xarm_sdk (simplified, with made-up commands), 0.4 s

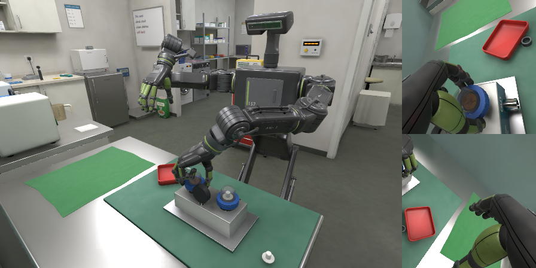R 493 -257 1078, 0 0 -100, 100 0 0, 96, tips 15 -12 123, 21 106 124, 4 106 125, -13 107 122, -28 104 102. L 633 -26 914, 0 0 -100, -27 96 0, 56, tips 15 -11 125, 23 -83 126, 6 -81 125, -10 -40 66, -21 -39 59. Camera 1070 269 1289, -78 -48 -39, -52 85 -2
right.set_servo_cartesian([493.4, -256.7, 1078.5, -179.8, -0.1, 90.0])
right.set_gripper_position(850)
right.move_thumb(14.9, -12.0, 123.1)
right.move_index(21.1, 105.6, 124.2)
right.move_middle(3.9, 106.3, 125.3)
right.move_ring(-12.6, 106.7, 121.6)
right.move_little(-28.2, 104.4, 102.2)
left.set_servo_cartesian([632.6, -26.3, 914.4, 180.0, -0.2, -164.6])
left.set_gripper_position(495)
left.move_thumb(15.4, -11.3, 124.8)
left.move_index(23.4, -83.0, 125.7)
left.move_middle(6.5, -81.3, 125.3)
left.move_ring(-9.7, -39.9, 65.6)
left.move_little(-21.3, -38.7, 59.5)

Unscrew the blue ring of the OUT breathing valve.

right.set_servo_cartesian([493.3, -256.2, 1078.8, -179.9, 0.0, 90.0])
left.set_servo_cartesian([632.9, -26.1, 914.8, 179.7, -0.3, -163.2])
left.set_gripper_position(314)
left.move_thumb(17.8, -47.1, 115.3)
left.move_index(22.0, -65.2, 122.8)
left.move_middle(5.5, -63.9, 120.8)
left.move_ring(-9.7, -39.9, 63.1)
left.move_little(-20.4, -38.7, 57.2)
